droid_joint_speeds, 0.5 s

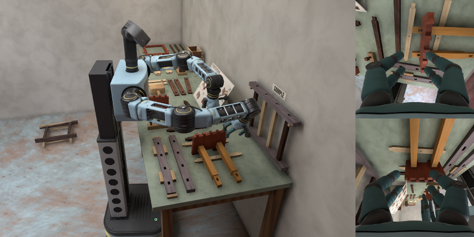R joints 96 40 -97 61 -56 90 4, 560 -221 227, -17 46 -87, -95 -30 3, 56, tips 18 -36 131, 19 36 131, -19 36 131, -19 -36 131. L joints 103 -7 -98 64 -75 94 -4, 462 -85 231, -4 13 -99, 28 -95 -13, 42, tips 19 29 131, 19 -29 131, -19 -29 131, -19 29 131. Torso joints 714. Base. Camera 251 -1343 1010, 3 85 -53, 100 -3 0

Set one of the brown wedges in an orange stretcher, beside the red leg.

[-0.02, 0.00, 0.00, -0.06, 0.01, 0.02, -0.06, 0.50, 0.000, 0.000, 0.000, 0.000, 0.000, 0.000, 0.000, 0.000, 0.000, 0.000, 0.000, 0.000, -0.01, -0.08, -0.01, -0.11, 0.00, 0.02, -0.03, 0.62, 0.000, 0.000, 0.000, 0.000, 0.000, 0.000, 0.000, 0.000, 0.000, 0.000, 0.000, 0.000, 0.000, -0.132, 0.214, 0.207]
